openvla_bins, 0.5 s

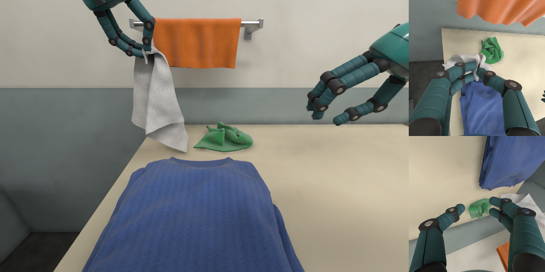R 224 -41 294, -39 60 69, -92 -26 -30, 44, tips 0 -31 145, 12 30 146, -12 30 146. L -137 -199 372, 31 48 82, 95 -16 -26, 0, tips 0 8 143, 12 -9 145, -12 -9 145. Base. Head 0 26. Camera 1074, 0 -90 -44

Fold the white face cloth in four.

128 128 128 128 128 128 89 128 128 128 128 128 128 128 128 128 136 87 102 154 139 121 0 128 128 128 128 128 128 128 128 128 128 128 128 128 128
